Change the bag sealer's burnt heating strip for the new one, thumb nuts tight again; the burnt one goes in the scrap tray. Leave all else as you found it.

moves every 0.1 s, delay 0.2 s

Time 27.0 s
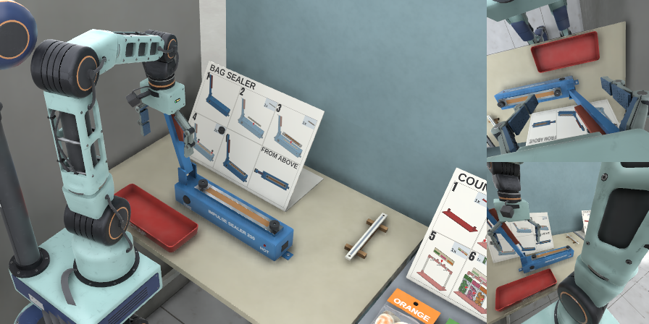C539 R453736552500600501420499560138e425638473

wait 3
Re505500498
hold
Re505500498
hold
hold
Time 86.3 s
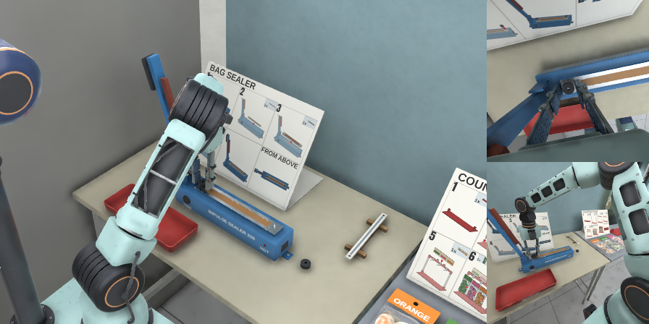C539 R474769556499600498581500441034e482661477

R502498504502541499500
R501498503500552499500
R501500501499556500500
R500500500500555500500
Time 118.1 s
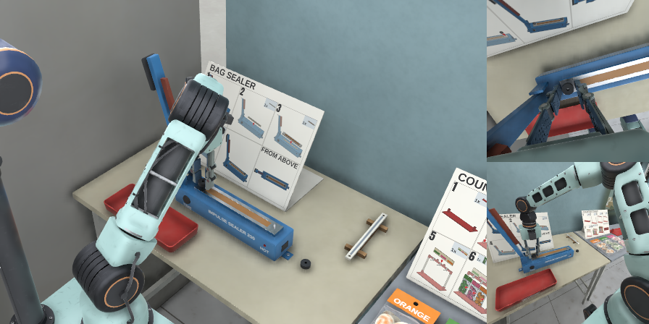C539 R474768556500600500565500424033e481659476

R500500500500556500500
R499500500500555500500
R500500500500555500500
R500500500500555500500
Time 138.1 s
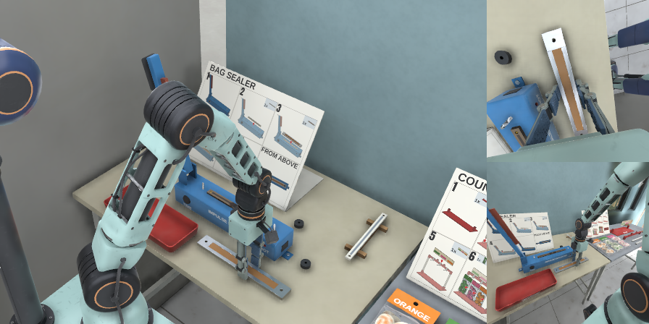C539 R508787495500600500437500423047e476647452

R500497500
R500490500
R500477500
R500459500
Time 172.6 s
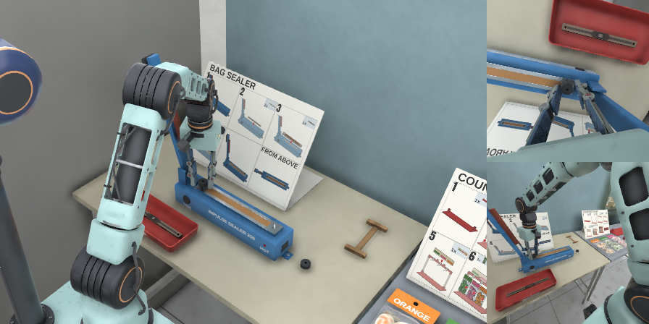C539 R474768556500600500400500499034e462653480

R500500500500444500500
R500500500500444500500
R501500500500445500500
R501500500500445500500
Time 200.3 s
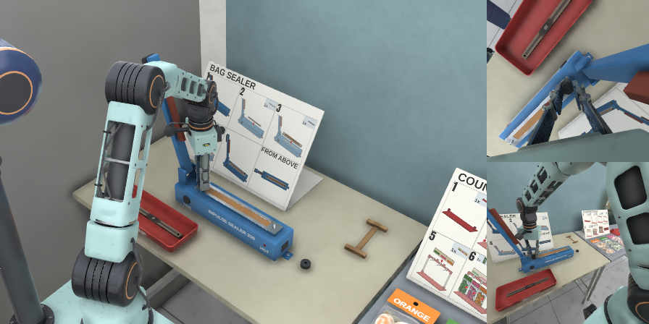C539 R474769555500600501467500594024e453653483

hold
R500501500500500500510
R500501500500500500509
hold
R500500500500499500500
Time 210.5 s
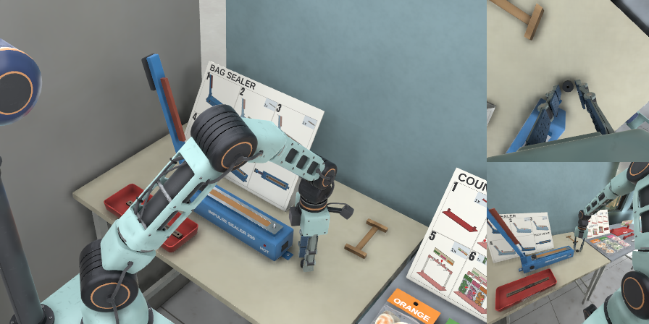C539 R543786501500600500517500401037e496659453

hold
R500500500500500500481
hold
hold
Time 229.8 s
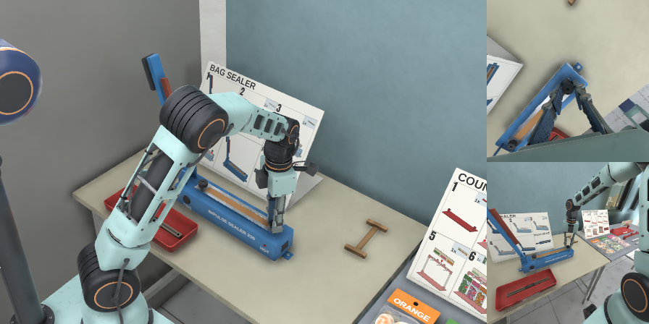C539 R523768517500600500531500405025e482651455

hold
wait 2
R499499500500524500500
R499499500500549500500
R499499500500558500500
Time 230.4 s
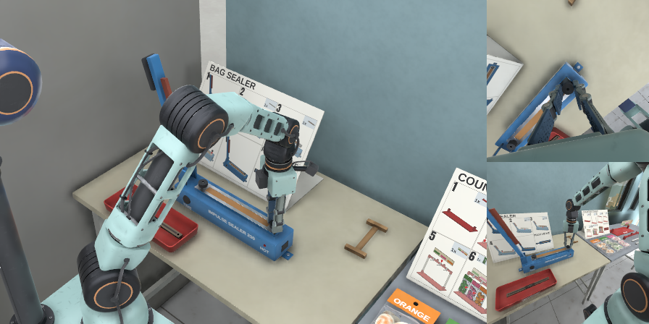C539 R523768517500600500518500402025e481650455

R499499500500558500500
R499499500500559500500
R499500501500559500500
R499500501500558500500
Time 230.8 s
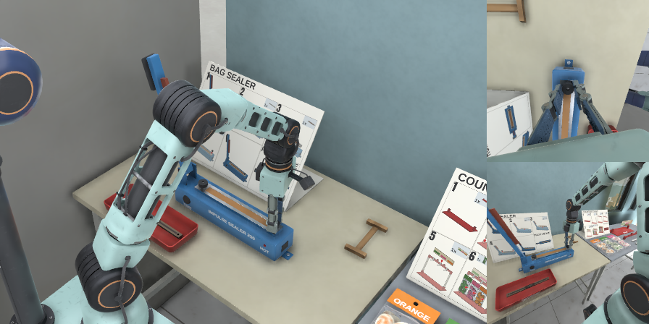C539 R523768517500600500436500423025e477649459

R499500501500559500500
R499500501500559500500
R499500501500559500500
R499500501500559500500
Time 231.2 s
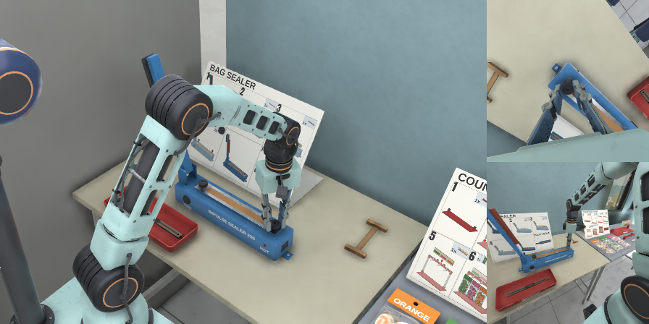C539 R523768517500600500400500500025e474649463

R499500501500559500500
R499500501500559500500
R499500501500558500500
R499500501499558500500
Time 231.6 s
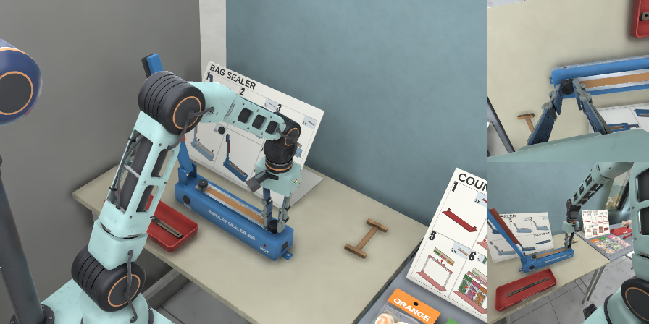C539 R523768517500600501428500570025e470649466

R499500501499558500500
R499500501500558500500
R499500501500559500500
R499500500500559500500
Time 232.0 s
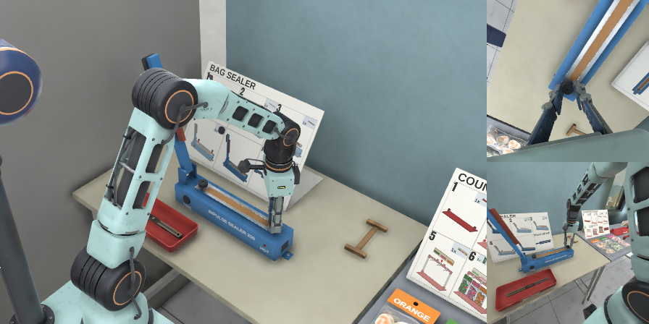C539 R523768517500600500507500600025e467649470

R499500500500558500500
R499501500500559501500
R498501500499558501500
R498501501499559500500
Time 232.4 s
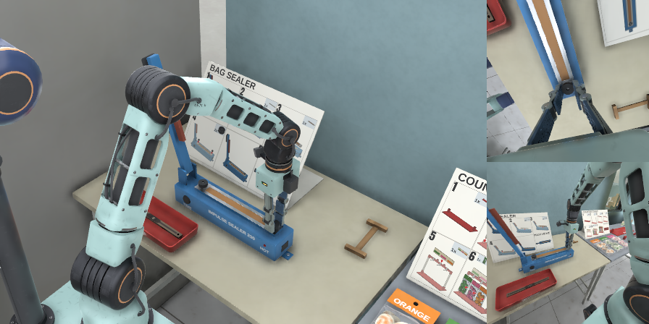C539 R523768517500600501587499549025e463650474

R498501500499554500500
R498501500500534501500
R498501500500512501500
hold
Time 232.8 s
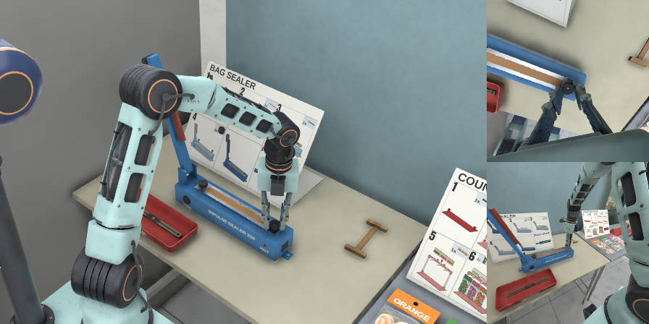C539 R523768517501600501598500481025e460651478

hold
R500500500500500500500
hold
hold
hold
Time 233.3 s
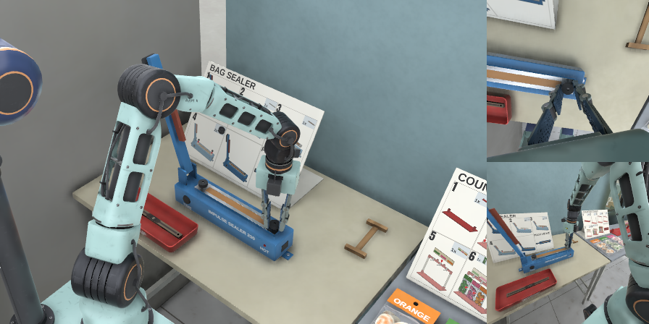C539 R523768517500600501597500475025e459652478

R500500500500499500510
R500500500500500500508
R500500500500500500500
hold
R500500500500498500500
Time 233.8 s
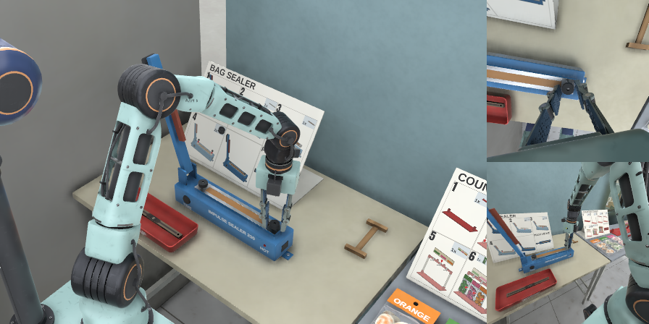C539 R523768517500600501597500475033e459652478

R499500500500480500500
R499500500500457500500
R500500500500444500500
R500500500500442500500
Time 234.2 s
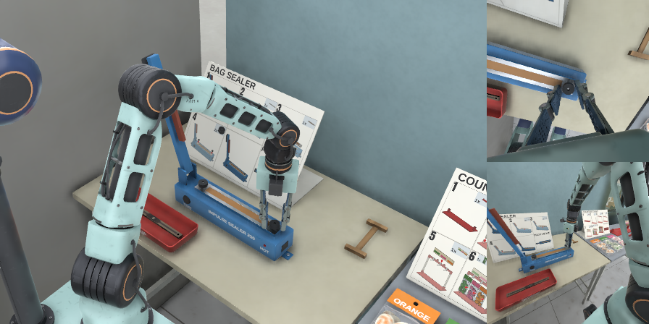C539 R523769517500600501598500518033e461651477

R500500500500442500500
R500500500500441500500
R500500500500441500500
R500500500501441501500
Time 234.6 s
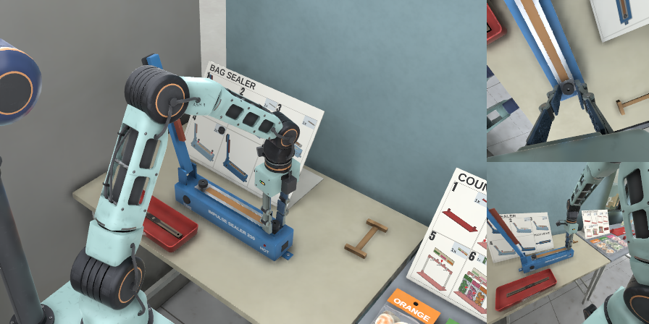C539 R523769517500600500559500581033e465650472

R500500500501441501500
R501499500500442500500
R500499500500442500500
R500500500500442500500
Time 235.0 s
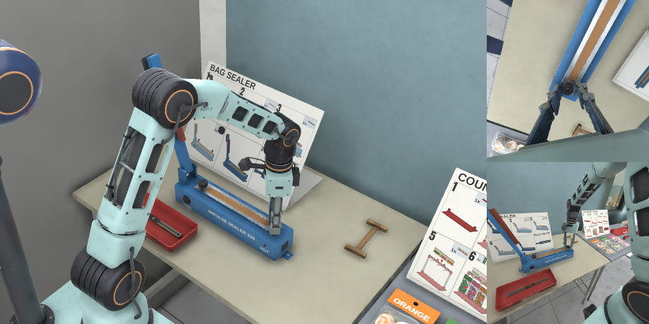C539 R523769517500600500475500597033e469649468

R500501500501442500500
R500500500500441500500
R500500499500442500500
R500500500500441500500
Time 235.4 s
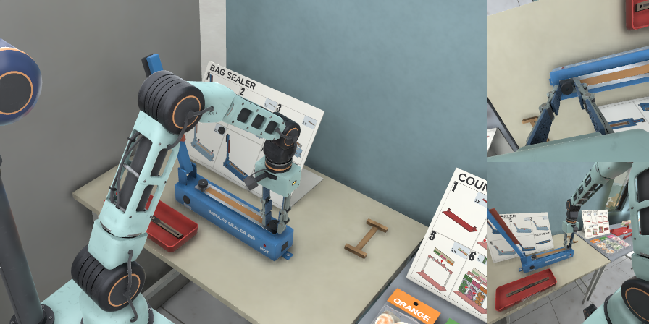C539 R523769517500600500410500543033e472649465

R500500500500442500500
R500500500500441500500
R500500500500442500500
R500500500500441500500
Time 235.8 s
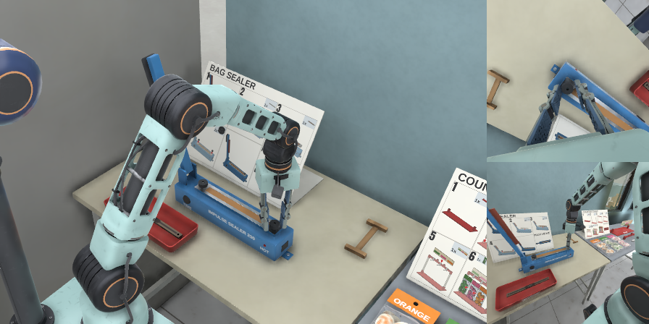C539 R523769517500600500415500448033e476649461

R500500500500442500500
R501500500500442500500
R501500500500442501500
R500500500500443501500
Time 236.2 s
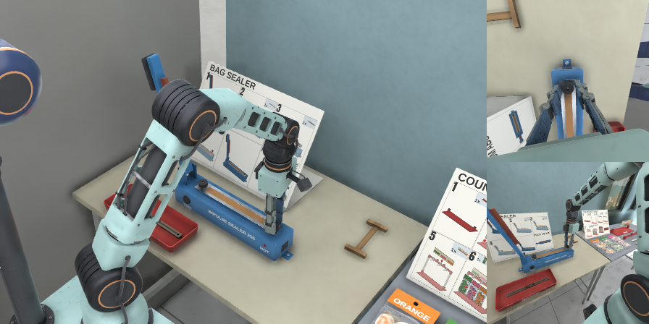C539 R523769517500600500475500403033e480650457

R500500500501462500500
R500500500501484500484
R500499500500497500500
hold
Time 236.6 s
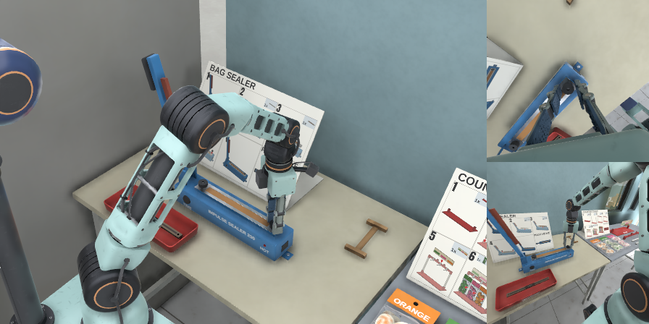C539 R523769517500600501531501405031e483651455

hold
hold
hold
R500500500500500500490
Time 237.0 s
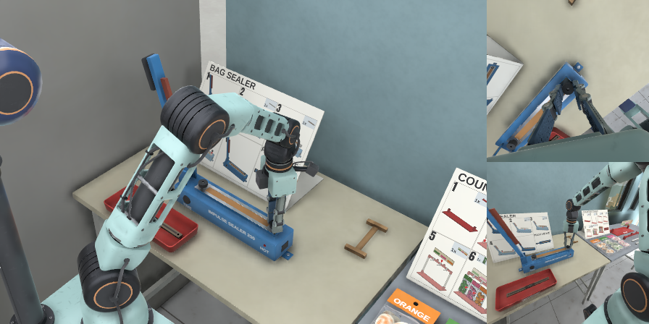C539 R523769517500600500531500405024e483651455

hold
hold
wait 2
R499500500500524500500
R499499500500549500500
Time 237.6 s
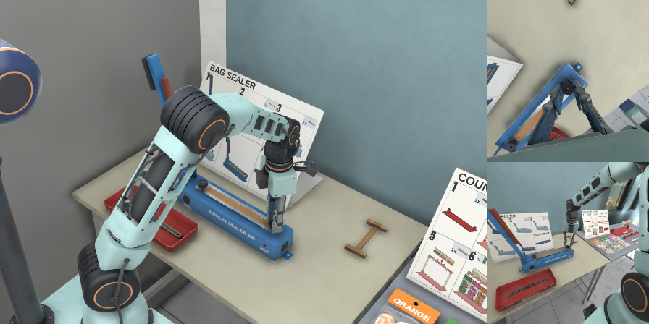C539 R523769517500600500531500405024e483651455

R499500500500558500500
R499500500500557500500
R499500500500559500500
R499500500499558500500
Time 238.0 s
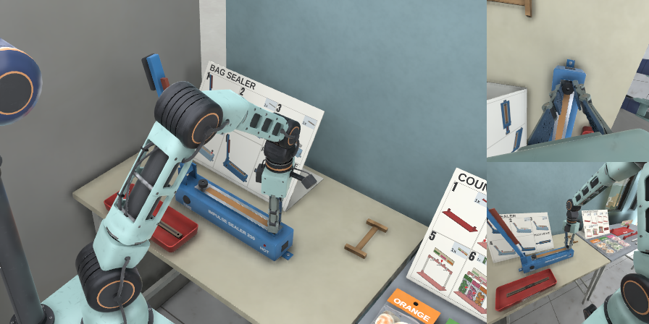C539 R523769517500600501454501411024e479650458

R499500500499559500500
R499500500500555500500
R499500500500543501500
R499500501500528501500
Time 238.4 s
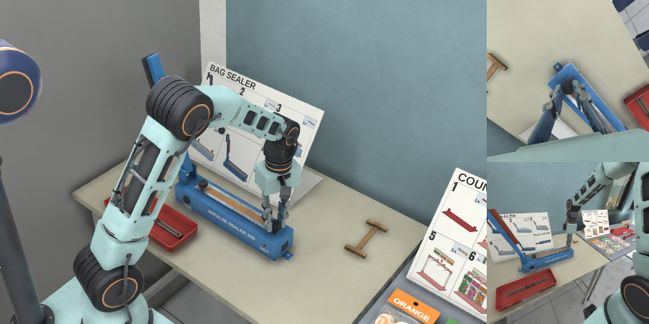C539 R523769517500600500403501476024e475649462

R499500501500521500500
R499500501500519500500
R499500500500519501500
R499500500500522501500
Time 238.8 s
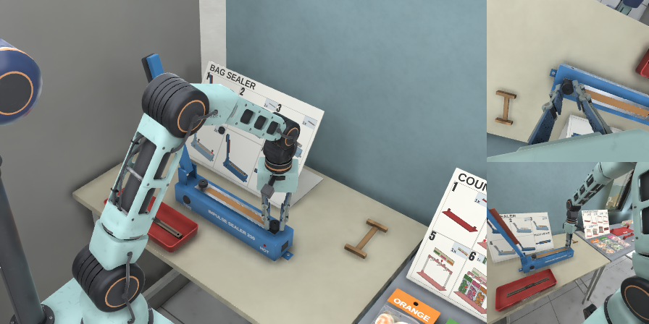C539 R523769517500600500401500514024e473649463

R499500501500535501500
R499500501500550501500
R499500501500557500500
R499500500500558501500
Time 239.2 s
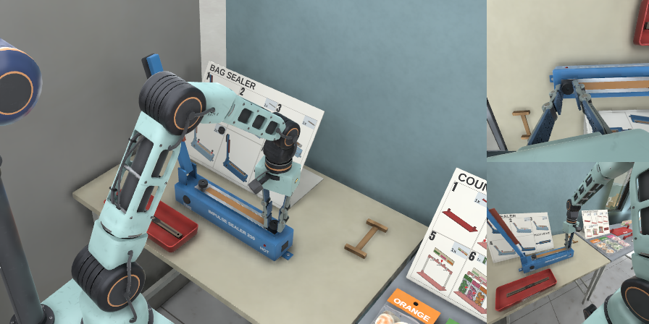C539 R523769517500600500421500562024e471649466

R499500500500558501500
R499500500500558500500
R499500500500558500500
R499500500500559501500
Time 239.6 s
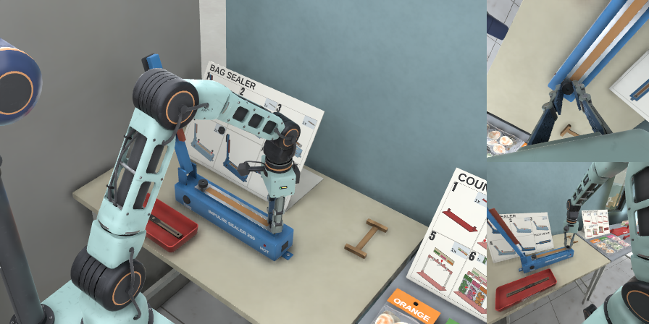C539 R523769517500600501508499600024e468649469

R499501500499558501500
R499501500499559501500
R499501500499559500500
R499501500499558500500
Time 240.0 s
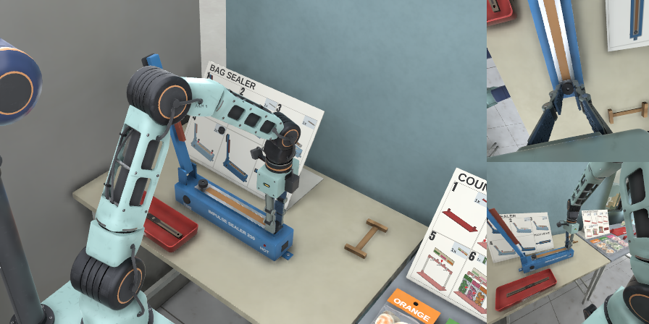C539 R523769517500600501575499566024e464650473

R499501500499559500500
R499501500499555501500
R498501500499534501500
hold
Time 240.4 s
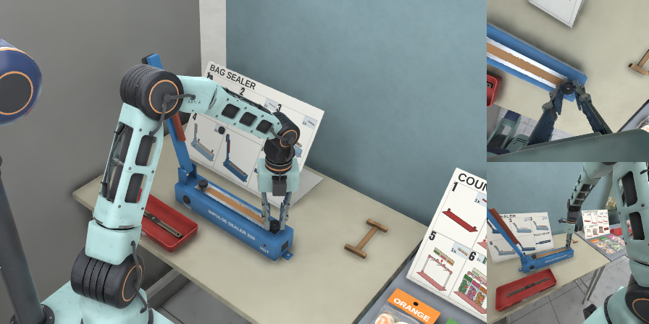C539 R523769517500600501599500487024e460651478

R498501500500502501500
hold
hold
R500500500500500500500
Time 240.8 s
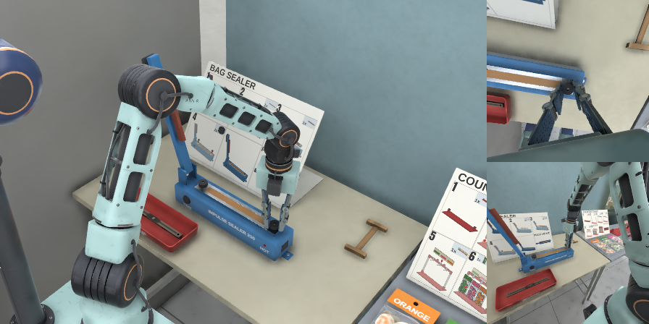C539 R523769517500600501597500475024e459652479

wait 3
R500500500500499500510
hold
R500500500500500500500
hold
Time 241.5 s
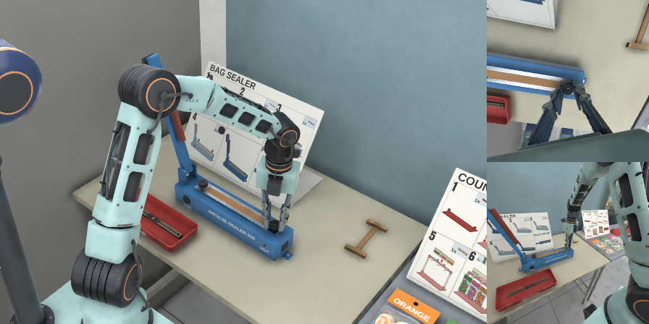C539 R523769517500600501597500476030e460652479

R500500500500498500500
R500500500500479500500
R499500500500457500500
R500500500500445500500
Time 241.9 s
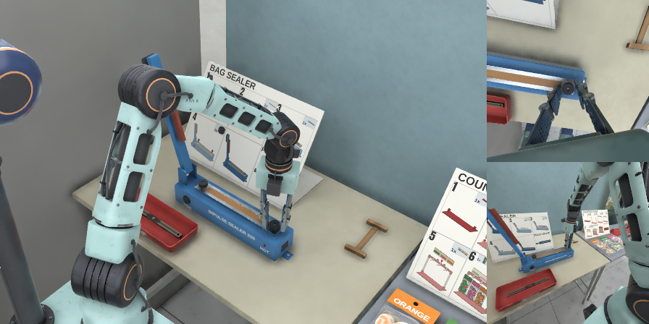C539 R523769517500600500598500480034e460651478

R500500499500442500500
R500500500500442501500
R500500500501441501500
R500500500501442500500
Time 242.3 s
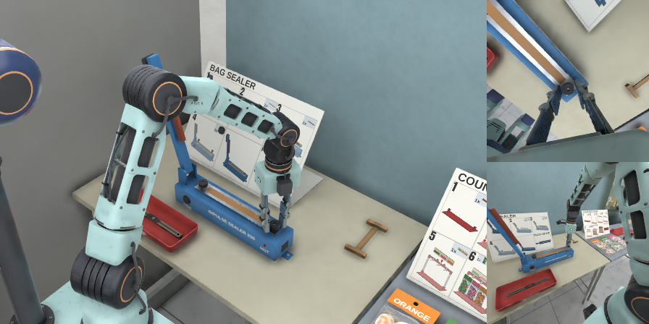C539 R523769517500600500581500558034e464650474

R500500499500443500500
R500499500500441500500
R501499501501441500500
R500500500501442500500
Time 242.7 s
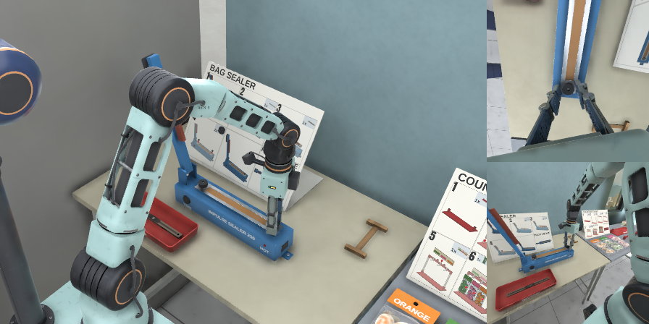C539 R523769517500600500507500600034e468649469

R500500500500442500500
R500500500500442500500
R500500500500443500500
R500500499500442500500
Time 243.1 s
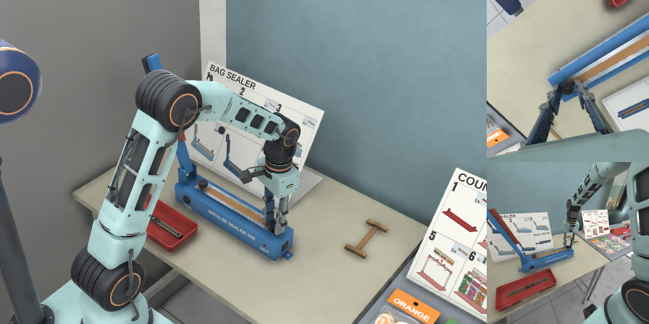C539 R523769517500600500421500561034e471649465

R500500500500442500500
R500500500500441500500
R500500500500441500500
R500500500500441500500
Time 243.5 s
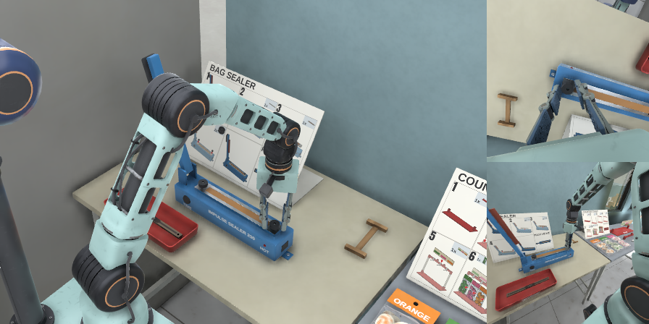C539 R523769517500600500401500489034e475649462

R500500500500442500500
R500500500500442500500
R501500500500442500500
R501500500500441500500
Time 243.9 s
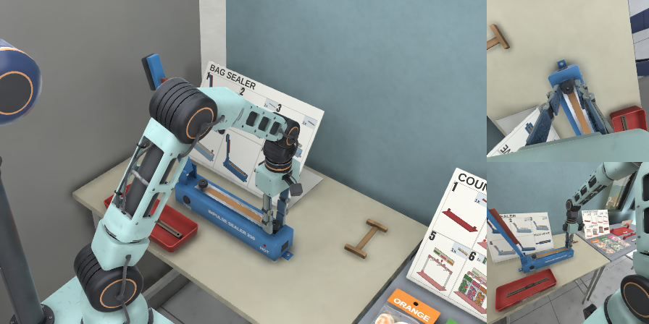C539 R523769517500600500445500416034e479650458

R500500500500443500500
R500500500500461500500
R500500500500485501484
hold
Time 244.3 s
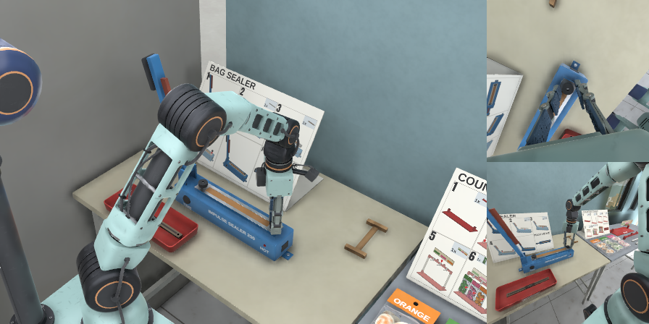C539 R523769517501600500529500404034e482651455

hold
hold
hold
hold
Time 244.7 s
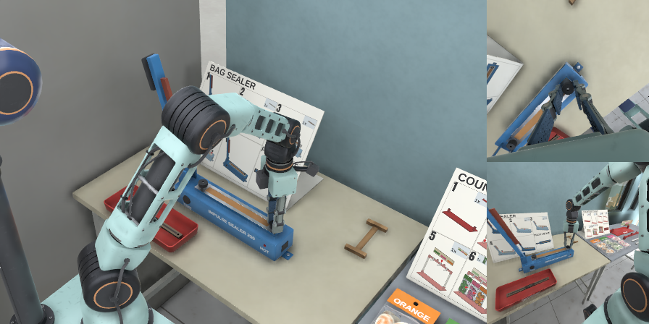C539 R523769517500600500531500405025e483651455

hold
R500500500500500500490
hold
hold
hold
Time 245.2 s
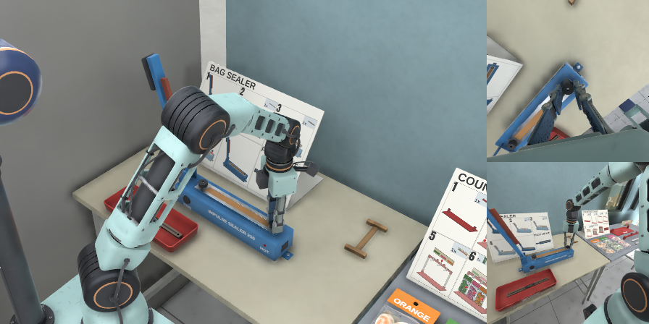C539 R523769517500600500531500405025e483651455

hold
R500500500500523500500
R500500500500545500500
R500500500500554500500
R499500500500555500500
